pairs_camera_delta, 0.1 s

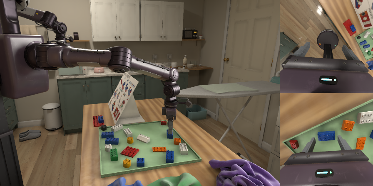R 160 186 999, 0 96 27, -10 27 -96, 74. L -486 -194 1202, 1 96 27, 87 13 -48, 110. Base. Camera 497, -1 -96 -27

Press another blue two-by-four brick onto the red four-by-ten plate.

R: position x=+1 y=+1 z=-1 rotation rx=-0.2 ry=-0.1 rz=-0.4 | L: position x=+0 y=+0 z=-1 rotation rx=+0.0 ry=+0.0 rz=-0.1 | base forward=+0 left=+0 turn_left=+0.0
